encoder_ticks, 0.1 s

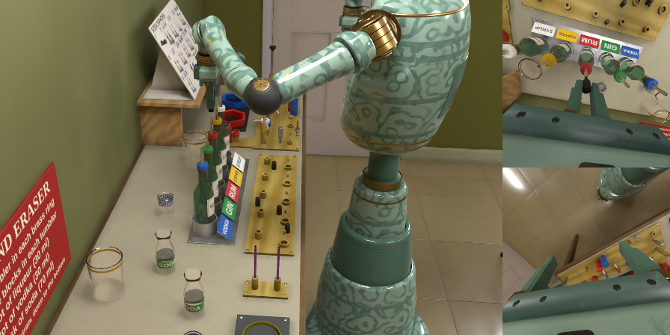R joints -6 126 -26 133 112 -49 45, 255 -418 293, -1 0 -100, -1 100 0, 110. L joints 57 47 -46 98 124 -141 114, 460 302 312, 0 0 -100, -34 94 0, 15. Torso joints 520. Base. Camera -300 1708 1011, 36 -79 -50, -91 -41 1
1979,3481,1751,3565,3327,1485,2563,110,2702,2580,1523,3167,3460,438,3347,15,520,0,0,2048

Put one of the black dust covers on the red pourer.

1979,3481,1751,3565,3327,1485,2563,110,2701,2580,1524,3168,3460,438,3347,9,520,0,0,2048
